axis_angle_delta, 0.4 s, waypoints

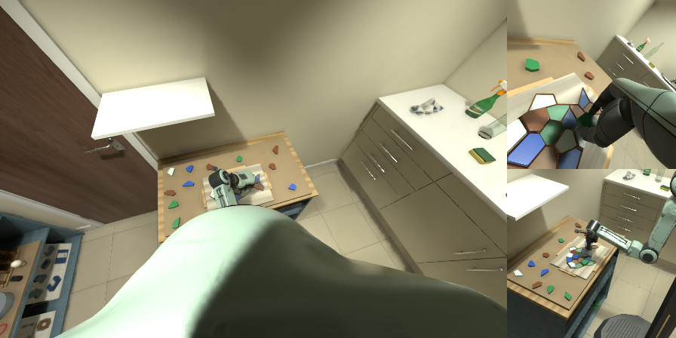R 514 -36 92, 0 -1 -100, 40 -92 1, 16, tips 20 32 149, 20 81 150, 8 53 76, -13 51 68. Base. Camera 97 -11 936, 52 -9 -85, -17 -99 0

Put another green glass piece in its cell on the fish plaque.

position: -1.8 10.6 -0.1; rotation: 0.02 -0.01 1.00 33.1; gripper: 0.1; thumb: 0.1 0.7 -0.1; index: 0.1 -0.7 -0.1; middle: 0.0 0.0 0.0; ring: 0.0 0.0 0.0
base: 0.0 0.0 0.0
